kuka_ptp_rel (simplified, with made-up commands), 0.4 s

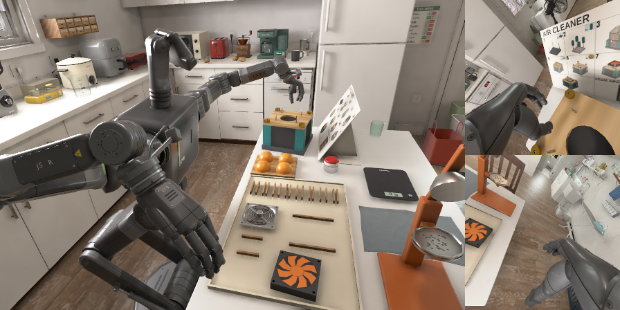R joints 71 126 -37 131 101 -73 37, 275 -455 1068, 0 0 -100, 94 -35 0, 96, tips 15 -12 123, 21 106 124, 4 106 125, -13 107 122, -28 104 102. L joints 102 87 -81 74 65 -73 37, 443 706 971, 0 0 -100, -65 -76 0, 36, tips 15 -21 125, 24 -72 125, 6 -72 125, -10 -40 66, -22 -39 59. Torso joints 217. Base. Camera 444 -799 1452, -21 86 -47, 98 20 -6

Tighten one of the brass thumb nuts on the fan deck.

R: PTP_REL {A1 -0.06, A2 -0.05, A3 -0.26, A4 0.10, A5 -0.22, A6 0.16, A7 0.09}
L: PTP_REL {A1 1.01, A2 -9.88, A3 -3.49, A4 -6.70, A5 -7.68, A6 -6.70, A7 18.08}
L: GRIP(34.9)
SET_torso({t1 1.1})
